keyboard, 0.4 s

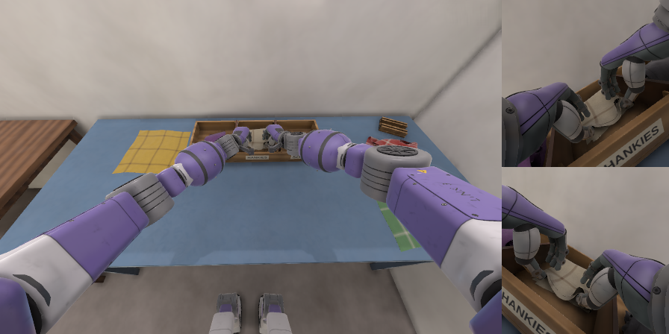R 71 555 549, -26 92 30, -21 -35 91, 21, tips 15 29 125, 21 65 125, 4 65 125, -13 65 122. L -12 556 538, 23 92 32, -13 35 -93, 20, tips 15 -30 124, 21 -64 125, 4 -64 125, -13 -65 122. Base. Head 0 54. Camera 600, 0 81 59, 100 0 0

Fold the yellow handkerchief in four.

R> d2 r32 s14 k2 e1 z6 thumb 0 -2 0 index 0 1 0 middle 0 2 0 ring 0 2 0 L> a3 r33 s9 k2 e1 z8 thumb 0 3 0 index 0 -3 0 middle 0 -3 0 ring 0 -2 0
